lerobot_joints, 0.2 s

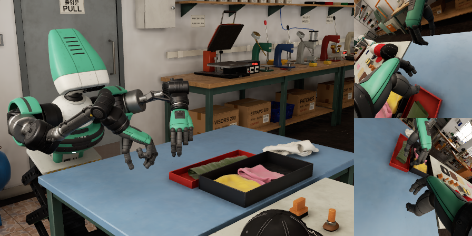R joints 107 9 -35 40 72 -96 -47, 704 -83 128, -1 0 -100, 30 95 0, 32, tips 15 23 124, 24 70 125, 6 70 125, -10 40 66, -21 39 60. L joints 130 34 -95 76 102 -62 6, 680 85 130, 0 -2 -100, -79 61 -1, 34, tips 15 -23 124, 23 -72 126, 6 -71 125, -10 -41 66, -21 -39 59. Torso joints 98. Base. Camera 1678 -754 555, -74 63 -23, 65 76 -1
{"right_j1.pos": 106.8, "right_j2.pos": 9.3, "right_j3.pos": -35.1, "right_j4.pos": 40.2, "right_j5.pos": 72.3, "right_j6.pos": -95.9, "right_j7.pos": -46.6, "right_grip.pos": 33, "right_thumb_x.pos": 15.1, "right_thumb_y.pos": 23.1, "right_thumb_z.pos": 124.0, "right_index_x.pos": 23.7, "right_index_y.pos": 70.5, "right_index_z.pos": 125.3, "right_middle_x.pos": 6.3, "right_middle_y.pos": 69.9, "right_middle_z.pos": 125.2, "right_ring_x.pos": -9.8, "right_ring_y.pos": 40.3, "right_ring_z.pos": 66.0, "right_little_x.pos": -21.2, "right_little_y.pos": 39.3, "right_little_z.pos": 59.7, "left_j1.pos": 129.8, "left_j2.pos": 34.0, "left_j3.pos": -95.1, "left_j4.pos": 76.0, "left_j5.pos": 101.8, "left_j6.pos": -62.4, "left_j7.pos": 5.7, "left_grip.pos": 35, "left_thumb_x.pos": 15.1, "left_thumb_y.pos": -22.5, "left_thumb_z.pos": 124.2, "left_index_x.pos": 23.5, "left_index_y.pos": -71.6, "left_index_z.pos": 125.5, "left_middle_x.pos": 6.2, "left_middle_y.pos": -71.4, "left_middle_z.pos": 125.1, "left_ring_x.pos": -10.0, "left_ring_y.pos": -40.5, "left_ring_z.pos": 65.6, "left_little_x.pos": -21.0, "left_little_y.pos": -39.0, "left_little_z.pos": 59.2, "t1.pos": 98.3, "forward.pos": 0.0, "left.pos": 0.0, "turn_left.pos": 0.0}

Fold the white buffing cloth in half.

{"right_j1.pos": 106.8, "right_j2.pos": 9.3, "right_j3.pos": -35.1, "right_j4.pos": 40.2, "right_j5.pos": 72.3, "right_j6.pos": -95.9, "right_j7.pos": -46.6, "right_grip.pos": 34, "right_thumb_x.pos": 15.3, "right_thumb_y.pos": 22.5, "right_thumb_z.pos": 124.0, "right_index_x.pos": 23.6, "right_index_y.pos": 70.5, "right_index_z.pos": 125.2, "right_middle_x.pos": 6.3, "right_middle_y.pos": 70.0, "right_middle_z.pos": 125.2, "right_ring_x.pos": -9.9, "right_ring_y.pos": 40.6, "right_ring_z.pos": 65.6, "right_little_x.pos": -21.2, "right_little_y.pos": 39.7, "right_little_z.pos": 58.9, "left_j1.pos": 129.8, "left_j2.pos": 34.0, "left_j3.pos": -95.1, "left_j4.pos": 76.0, "left_j5.pos": 101.8, "left_j6.pos": -62.4, "left_j7.pos": 5.7, "left_grip.pos": 35, "left_thumb_x.pos": 15.3, "left_thumb_y.pos": -22.8, "left_thumb_z.pos": 124.6, "left_index_x.pos": 23.5, "left_index_y.pos": -71.1, "left_index_z.pos": 125.5, "left_middle_x.pos": 6.2, "left_middle_y.pos": -71.2, "left_middle_z.pos": 125.1, "left_ring_x.pos": -10.0, "left_ring_y.pos": -40.4, "left_ring_z.pos": 65.5, "left_little_x.pos": -20.7, "left_little_y.pos": -39.0, "left_little_z.pos": 59.3, "t1.pos": 98.3, "forward.pos": 0.0, "left.pos": 7.2, "turn_left.pos": 0.1}
